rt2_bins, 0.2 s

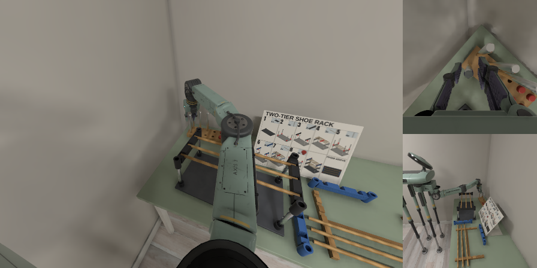R 901 349 149, 25 23 -94, 67 -74 0, 35. Base. Camera 236 29 624, 72 26 -64, 34 -94 0

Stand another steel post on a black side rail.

0 128 128 128 128 128 128 255 128 128 128
